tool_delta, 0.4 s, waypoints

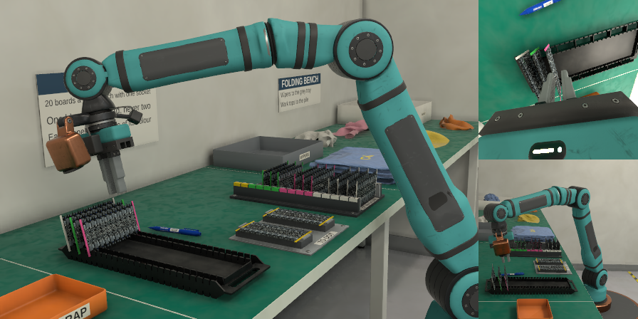R -258 273 1072, 20 97 -12, 82 -24 -53, 14. Camera 407, -1 20 98, 100 3 0

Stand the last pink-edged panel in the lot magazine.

R475485508499500500500
